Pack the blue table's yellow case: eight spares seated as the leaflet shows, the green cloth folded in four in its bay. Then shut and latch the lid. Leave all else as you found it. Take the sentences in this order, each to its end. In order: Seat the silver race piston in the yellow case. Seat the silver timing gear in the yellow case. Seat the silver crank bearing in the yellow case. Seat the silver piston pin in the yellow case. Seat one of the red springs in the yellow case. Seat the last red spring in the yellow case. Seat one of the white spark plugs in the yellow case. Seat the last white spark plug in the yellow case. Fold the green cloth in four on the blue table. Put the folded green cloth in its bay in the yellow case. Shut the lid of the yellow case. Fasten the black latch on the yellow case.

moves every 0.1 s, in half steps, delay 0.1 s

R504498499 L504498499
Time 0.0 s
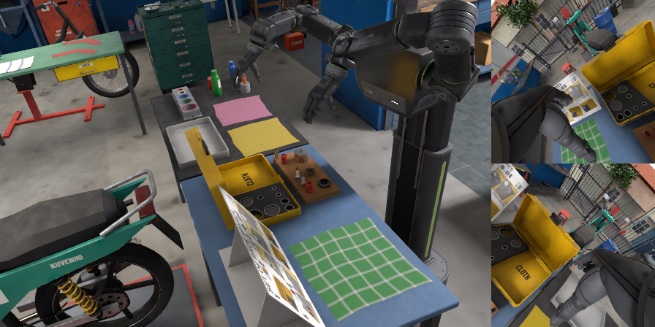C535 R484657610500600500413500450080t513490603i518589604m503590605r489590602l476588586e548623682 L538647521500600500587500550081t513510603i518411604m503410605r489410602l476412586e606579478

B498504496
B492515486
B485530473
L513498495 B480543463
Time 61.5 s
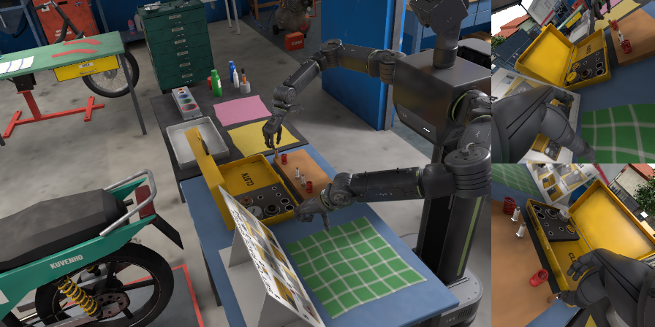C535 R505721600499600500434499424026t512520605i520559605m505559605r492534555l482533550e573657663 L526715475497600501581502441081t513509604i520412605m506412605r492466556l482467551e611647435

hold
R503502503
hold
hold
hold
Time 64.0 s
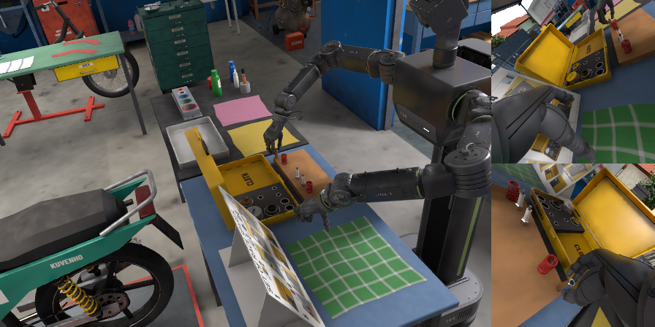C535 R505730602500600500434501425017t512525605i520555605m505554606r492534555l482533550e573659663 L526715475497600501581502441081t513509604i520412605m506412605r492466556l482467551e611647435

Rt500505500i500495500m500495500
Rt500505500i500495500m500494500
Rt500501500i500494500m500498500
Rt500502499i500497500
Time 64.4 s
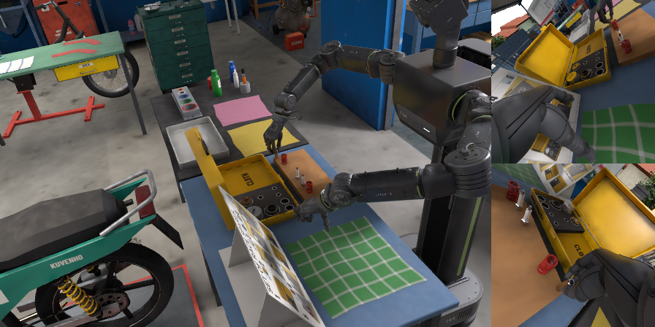C535 R505730602500600500434501425009t513529605i520550606m505550606r492534555l482533550e573659663 L526715475497600501581502441081t513509604i520412605m506412605r492466556l482467551e611647435

Rt501507498i499498499m500497498
Rt501510497m500496498r500500498l500500498
Rt501508498m500497498
Ri499497499r500500497
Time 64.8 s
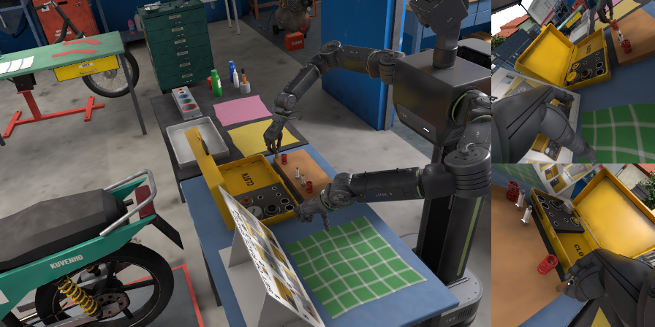C535 R505730602500600500434501425007t513529605i520549606m505549606r492534555l482533550e573659663 L526715475497600501581502441081t513509604i520412605m506412605r492466556l482467551e611647435

Rl501501498
Rr499500498
hold
hold
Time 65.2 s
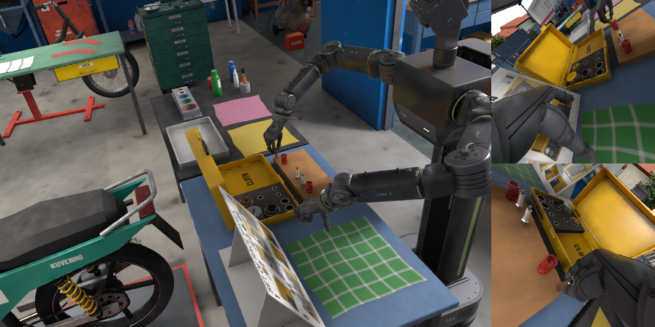C535 R505730602500600500434501425007t513530605i520550606m505549605r492534551l483533547e573659663 L526715475497600501581502441081t513509604i520412605m506412605r492466556l482467551e611647435

R501482496t500506498r500501499l500500499
R498466488e492488496
R489456457
R480458424
R470470392
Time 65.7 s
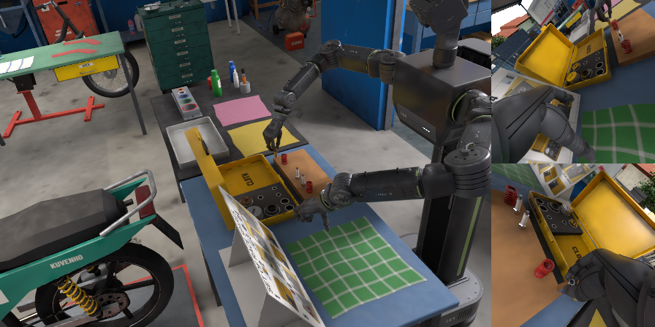C535 R504726600500600500434500425007t513530605i520550606m505549605r492535550l482533546e572658663 L526715475497600500581502441081t513509604i520412605m506412605r492466556l482467551e611647435

R464482375
R461490365
R461494361t500507498e418504406
R461494361i499496499m500496499r500500499l500501499
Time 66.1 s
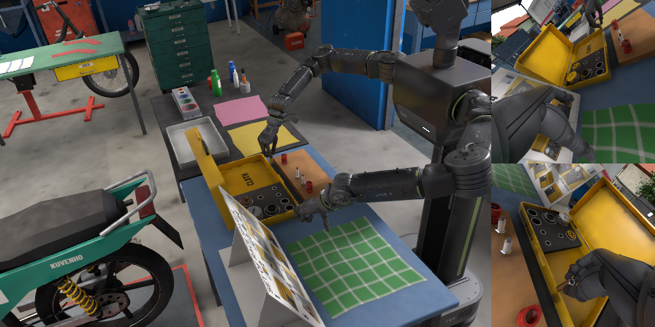C535 R498723582501600501434501425007t513530605i520549606m505549605r492535550l482533546e561658653 L526715475497600500581502441081t513509604i520412605m506412605r492466556l482467551e611647435

R459494362t500508498
R459494362i499496498r500501498
R461496365m500496498l500500499
R466506380
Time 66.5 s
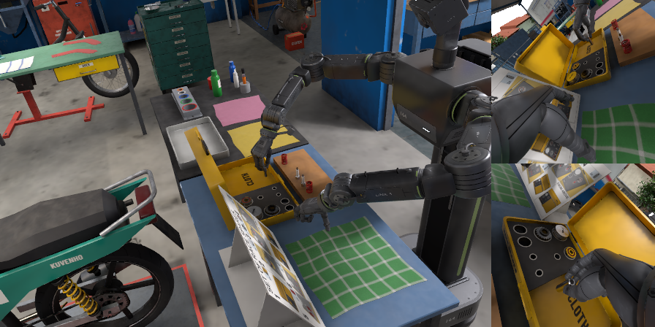C535 R491722560501600501434501425007t512530605i520549606m505549606r492535549l482534545e549659636 L526715475497600500581502441081t513509604i520412605m506412605r492466556l482467551e611647435

R473516401
R483528434
R490536461
R497530484
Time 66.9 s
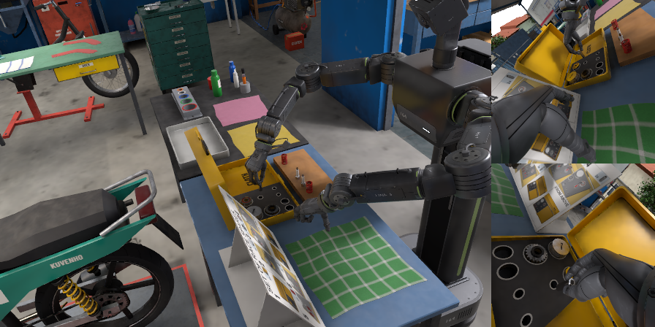C535 R486724542501600501434501425007t512530605i520549605m505549606r492536548l482534544e543662619 L526715475497600501581502441081t513509604i520412605m506412605r492466556l482467551e611647435

hold
hold
hold
hold
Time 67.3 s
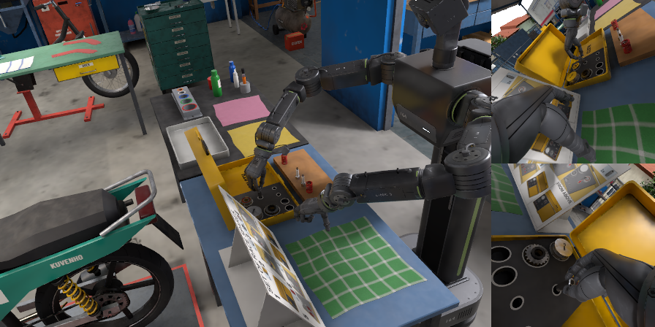C535 R486728540500600501434501425007t512530605i520549605m505549606r492536548l482534544e543664616 L526715475497600501581502441081t513509604i520412605m506412605r492466556l482467551e611647435

hold
hold
R503498503
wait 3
R503498501501500502500e498494494
R503500503503500501500
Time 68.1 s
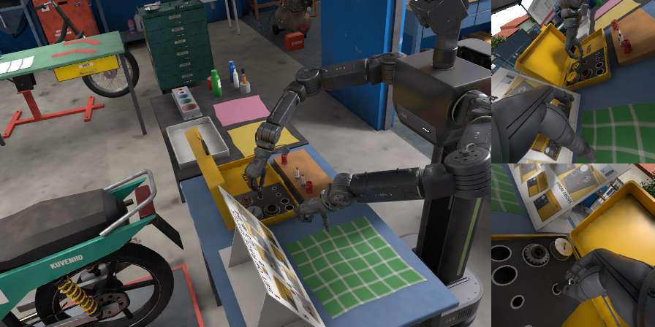C535 R486728540500600501434501425007t512530605i520549605m505549606r492536548l482534544e543664617 L526715475497600501581502441081t513509604i520412605m506412605r492466556l482467551e611647435

R504500501503500503500
R504502501505500502500
R504500501
R503500501
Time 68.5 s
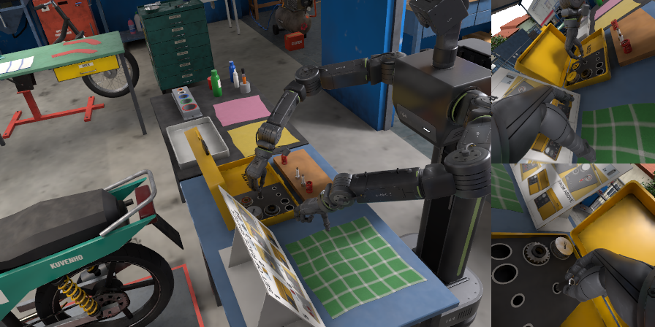C535 R486729540499600503434501425007t512530605i520549605m505549606r492536548l482534544e542663616 L526715475497600501581502441081t513509604i520412605m506412605r492466556l482467551e611647435

R503506501500500500500
R503512501
R503520501
R503522501
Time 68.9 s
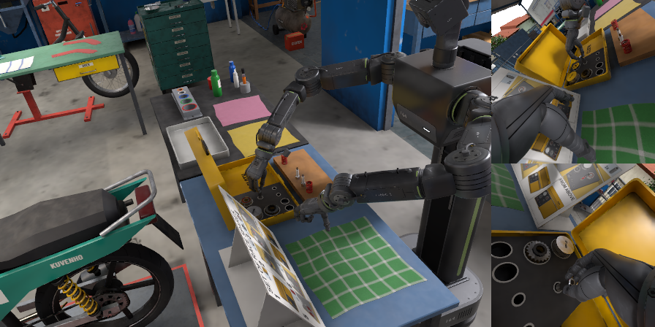C535 R486730540499600503434502425007t512530605i520549605m505549606r492536548l482534544e542664616 L526715475497600501581502441081t513509604i520412605m506412605r492466556l482467551e611647435

R503522501
R503520501
R503514501
hold
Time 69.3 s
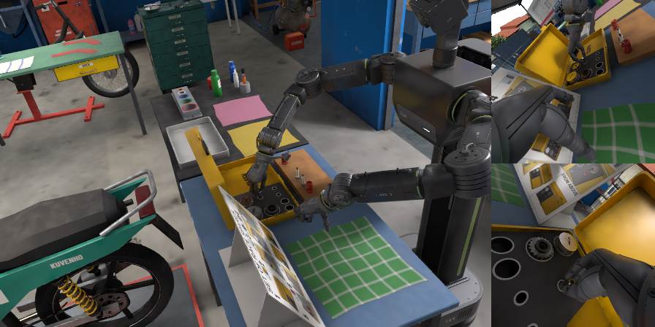C535 R486734540499600503434501425007t512530605i520549605m505549606r492536548l482534544e543666615 L526715475497600501581502441081t513509604i520412605m506412605r492466556l482467551e611647435

Rt502508497
hold
hold
Rt500504499i500498500m500498499
